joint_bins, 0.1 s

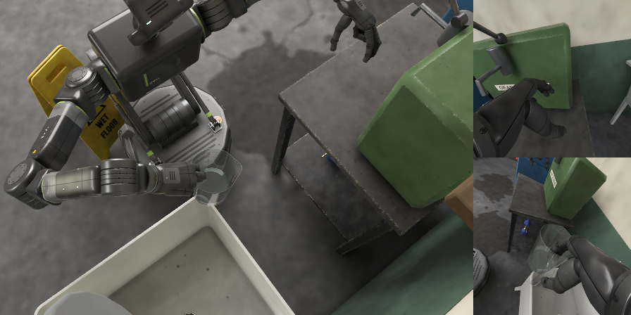R joints 125 48 -73 92 120 -85 -7, 495 -156 1044, -11 7 -99, 46 89 1, 42, tips 15 15 124, 24 71 126, 6 72 126, -10 43 56, -22 42 51. L joints 146 86 -86 111 -92 81 -122, 479 399 1078, 35 -37 -86, -90 -40 -19, 78, tips 15 0 124, 24 -93 125, 7 -93 125, -10 -40 66, -22 -39 59. Torso joints 127. Camera 811 -218 1978, -28 20 -94, 60 80 -1

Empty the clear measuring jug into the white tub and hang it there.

126 135 131 120 129 116 114 71 128 128 128 128 128 128 128 128 128 128 128 128 128 128 128 128 128 128 128 128 128 128 209 128 128 128 128 128 128 128 128 128 128 128 128 128 128 128 128
